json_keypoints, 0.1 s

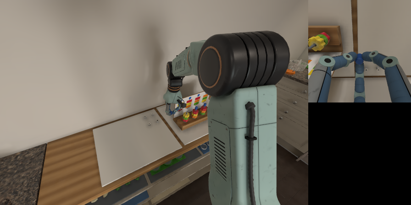R 467 -148 166, 0 1 -100, 51 86 1, 11, tips 0 -14 146, 12 7 146, -11 6 146. Base. Head -27 39. Camera 46 171 662, 69 -35 -63, -45 -89 0
{"arm": {"points": [467.3, -149.2, 286.1, 459.3, -161.0, 166.0, 474.9, -134.5, 166.3], "thumb": [0.0, -14.2, 146.0], "index": [11.8, 6.7, 146.2], "middle": [-10.8, 6.3, 146.2]}, "base": [0.0, 0.0, 0.000], "head": [-0.472, 0.688]}

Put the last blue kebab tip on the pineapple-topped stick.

{"arm": {"points": [458.9, -199.6, 295.1, 453.2, -207.6, 175.1, 463.4, -190.4, 175.1], "thumb": [0.0, -6.7, 142.3], "index": [2.0, 1.4, 141.1], "middle": [-1.4, 0.4, 140.9]}, "base": [0.0, 0.1, 0.000]}
